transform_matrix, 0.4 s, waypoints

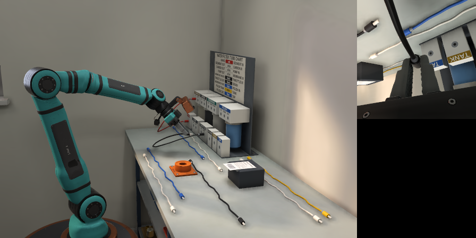R 556 53 127, 62 -32 -72, 46 89 0, 13. Camera -33 -1621 623, 30 92 -24, 95 -31 0
matrix: -0.642 0.458 0.615 0.556 0.329 0.889 -0.318 0.053 -0.693 -0.002 -0.721 0.127; gripper: 0.013

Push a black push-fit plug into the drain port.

matrix: -0.708 0.152 0.690 0.587 0.113 0.988 -0.102 0.148 -0.698 0.006 -0.717 0.107; gripper: 0.000
